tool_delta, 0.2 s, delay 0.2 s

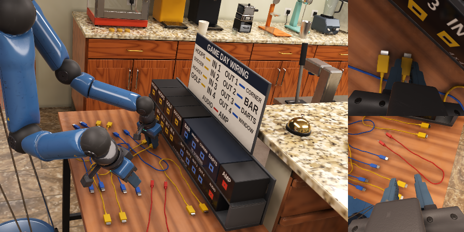R -34 675 913, 41 79 46, 75 0 -66, 34. L 25 842 1407, 24 92 31, 79 0 -61, 20. Base. Camera 1662, 6 44 89, 99 -14 0

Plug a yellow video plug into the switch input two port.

R500500500 L539482456494500513481
